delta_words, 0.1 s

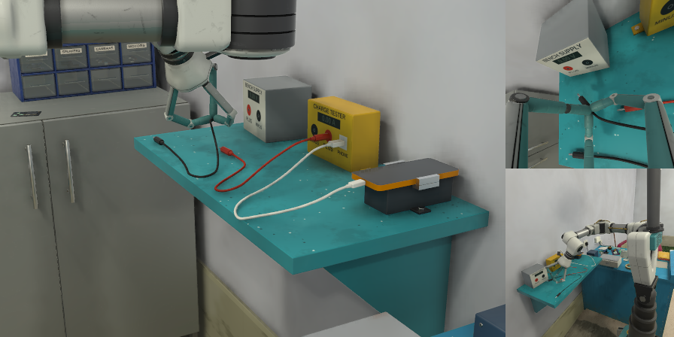R -71 340 1306, 28 78 56, -20 61 -76, 0, tips 0 -3 163, 7 2 167, -8 2 167. Camera 375, 0 31 95, 100 1 0

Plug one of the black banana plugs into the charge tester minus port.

R right 31 up 3 near 29 tipaway 1 cw 11 tipright 3t500502500i490496494m510496494
